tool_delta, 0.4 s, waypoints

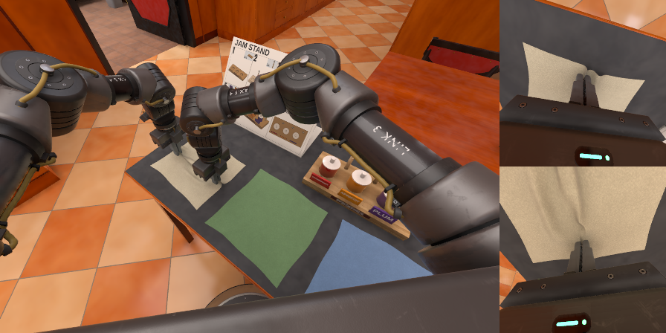R -111 570 381, 0 100 0, 59 0 81, 2. L -265 571 505, 0 100 0, 60 0 80, 2. Base. Head -7 53. Camera 585, 0 80 61, 100 0 0

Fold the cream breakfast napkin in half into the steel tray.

R501501459499500500501 L499500459499500499501 B500500500
